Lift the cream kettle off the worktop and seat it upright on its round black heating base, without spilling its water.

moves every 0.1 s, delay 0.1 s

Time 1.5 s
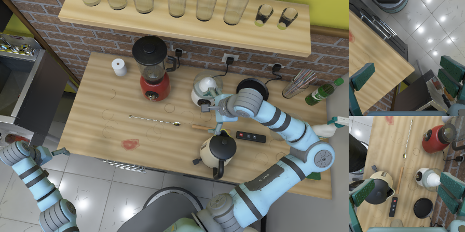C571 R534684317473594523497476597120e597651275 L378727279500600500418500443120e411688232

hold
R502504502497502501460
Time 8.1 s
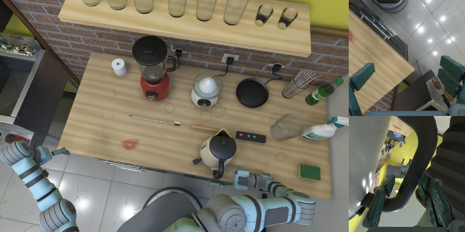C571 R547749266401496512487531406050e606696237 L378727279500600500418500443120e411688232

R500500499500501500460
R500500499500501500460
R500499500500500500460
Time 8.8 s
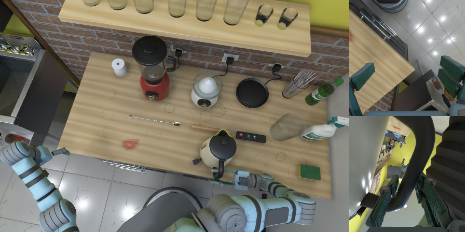C571 R547749266401496512487529405034e606695236 L378727279500600500418500443120e411688232

R499492499504494500500
R499489498504490499500
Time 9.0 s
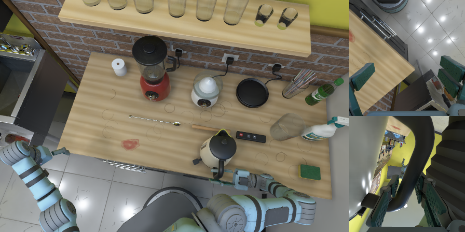C571 R547749266401496512488528405033e606695237 L378727279500600500418500443120e411688232

R499488497505489499500
R499487496506488500500
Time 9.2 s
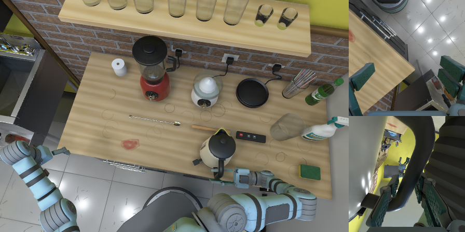C571 R547747266400496504495526404033e607693240 L378727279500600500418500443120e411688232

R499488496506490501500
R499492497506492500500
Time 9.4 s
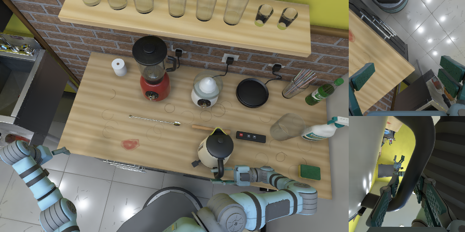C571 R547744265400496493505527404033e607690246 L378727279500600500418500443120e411688232

R499495498
R499497499505499501500
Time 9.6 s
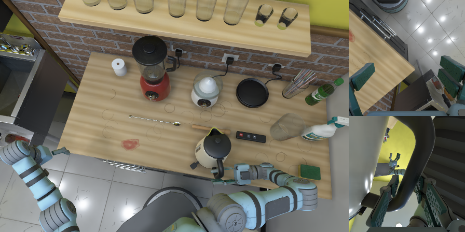C571 R547743265401496489509527404033e607690247 L378727279500600500418500443120e411688232

hold
hold
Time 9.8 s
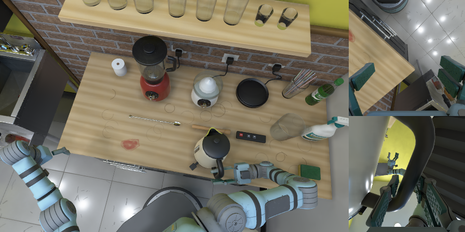C571 R547743265401496488510527404033e607690248 L378727279500600500418500443120e411688232

R500499499507500500500
R499499499507500500500
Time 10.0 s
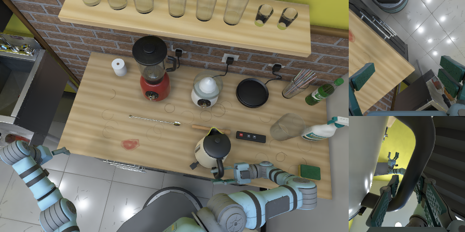C571 R547743265401495488510527404033e607690248 L378727279500600500418500443120e411688232

R501497499506499500500
R505495499505497500500
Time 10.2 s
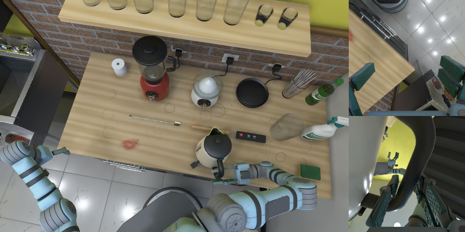C571 R547743265401496488510528405033e607690248 L378727279500600500418500443120e411688232

R512493501505495500500
R520490504505492500500
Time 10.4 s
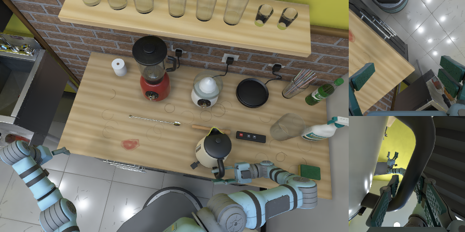C571 R548742265401496486512528405033e607689249 L378727279500600500418500443120e411688232

R527486508505492501500
R534482514505495501500
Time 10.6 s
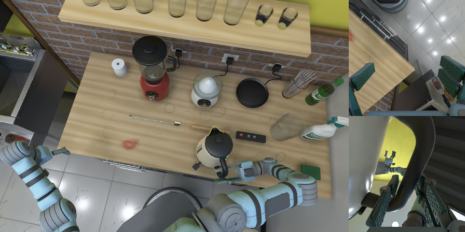C571 R554740266402497479519528406033e606686254 L378727279500600500418500443120e411688232

R534482520505501502500
R528484524505509502500
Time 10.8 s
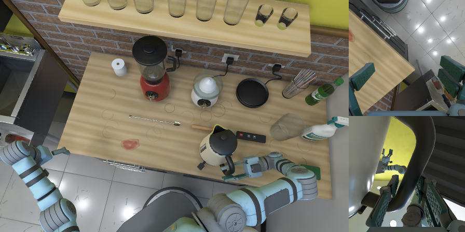C571 R560737269403497476522528407034e606685256 L378727279500600500418500443120e411688232

R521488527504515502500
R515492528504517502500
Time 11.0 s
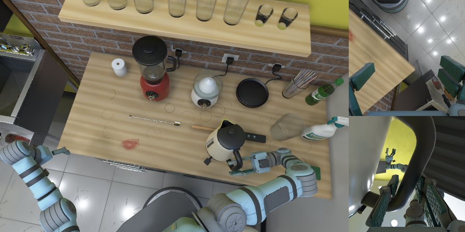C571 R567734274402497481517529406034e606685257 L378727279500600500418500443120e411688232

R511496529505518502500
R510498531506519500500
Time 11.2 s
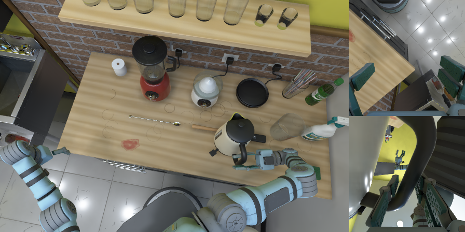C571 R570733281400496494505528404034e606686256 L378727279500600500418500443120e411688232

R509499534505519499500
R509500536504519499500
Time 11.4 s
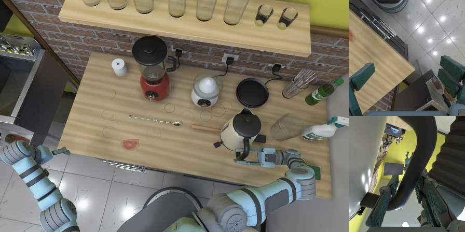C571 R573733289401495510489528405034e606688255 L378727279500600500418500443120e411688232

R509501538505519499500
R509502539505520498500
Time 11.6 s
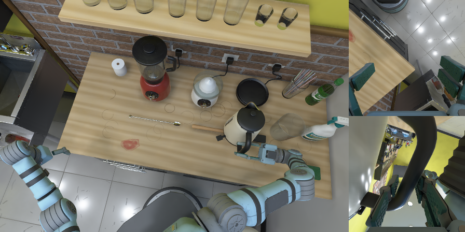C571 R575733297403495523476527407034e605691254 L378727279500600500418500443120e411688232

R509501540505520498500
R510501541504519498500
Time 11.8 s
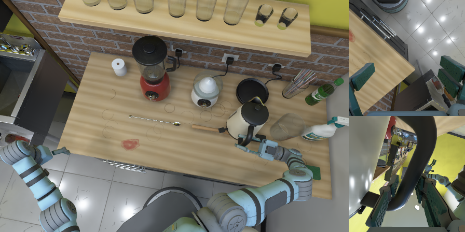C571 R577734306407495536464528411034e605692254 L378727279500600500418500443120e411688232

R511501543504519497500
R511499544504519496500
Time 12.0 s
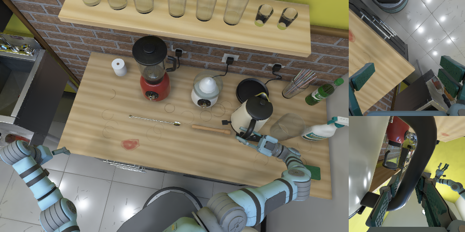C571 R578735312411494545455527415034e604693255 L378727279500600500418500443120e411688232

R511498545504520496500
R510497545504519496500
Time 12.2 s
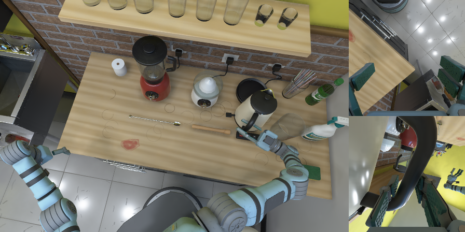C571 R581735322418494557444527422034e603694256 L378727279500600500418500443120e411688232

R510496547503519497500
R510496547503519496500
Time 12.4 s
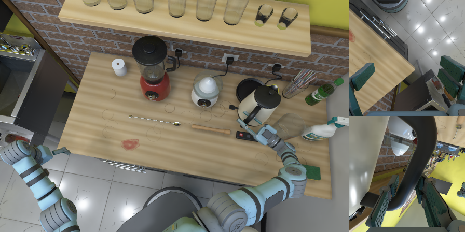C571 R583735332426494567434528430034e602695257 L378727279500600500418500443120e411688232

R508497546503519496500
R506497546502519495500
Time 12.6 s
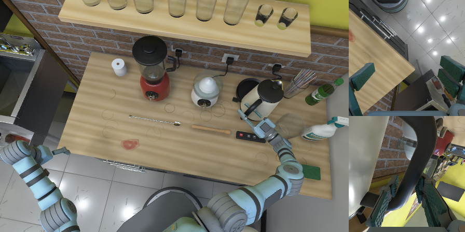C571 R585735342436494577425527440034e601697259 L378727279500600500418500443120e411688232

R503497546501520496500
R500499545501519495500
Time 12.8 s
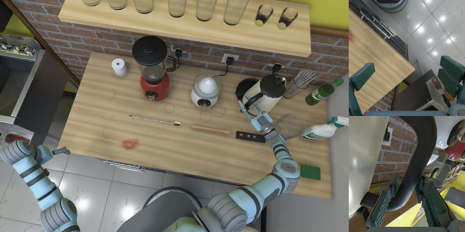C571 R586735355450494586416528453034e598700262 L378727279500600500418500443120e411688232

R497501543501518495500
R495502541501518495500
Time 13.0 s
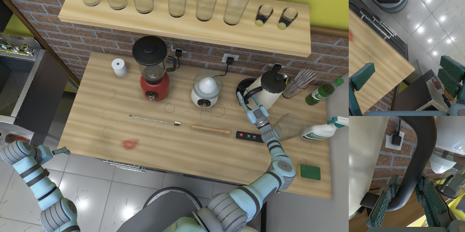C571 R586736363460494591411527463034e596703264 L378727279500600500418500443120e411688232

R493502536500516496500
R492502529500513496500
